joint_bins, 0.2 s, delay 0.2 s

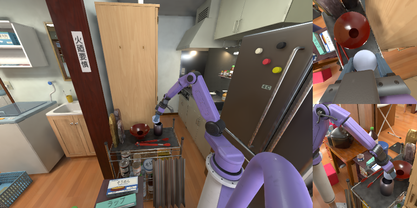R joints 46 -34 31 105 36 31 -74, 537 -126 171, 35 23 -91, 55 -84 0, 64. Camera 39 469 647, 58 -70 -41, -77 -64 0

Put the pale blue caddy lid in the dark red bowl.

112 131 139 114 121 125 146 151
